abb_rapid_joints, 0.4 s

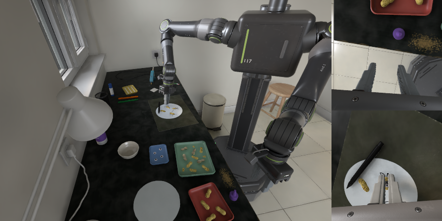R joints -53 81 124 44 -44 146, 204 -496 31, 17 -6 -98, -93 33 -18, 5. L joints 51 -9 61 0 -106 148, 638 54 103, 6 -3 -100, -76 -65 -2, 39. Torso joints 691. Camera 1056 -58 632, -73 -38 -57, -43 90 -5
T_ROB_R: MoveAbsJ [-53.0,81.3,124.0,44.3,-43.7,145.8], vmax, fine, tool0;
T_ROB_R: g_MoveTo 5.2;
T_ROB_L: MoveAbsJ [51.0,-8.6,61.1,0.4,-106.0,147.9], vmax, fine, tool0;
T_ROB_L: g_MoveTo 38.8;
Set_torso [691.0];

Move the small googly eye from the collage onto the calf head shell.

T_ROB_R: MoveAbsJ [-50.3,76.0,124.1,41.8,-47.0,143.1], vmax, fine, tool0;
T_ROB_R: g_MoveTo 3.5;
T_ROB_L: MoveAbsJ [51.1,-8.6,60.9,0.4,-105.9,147.9], vmax, fine, tool0;
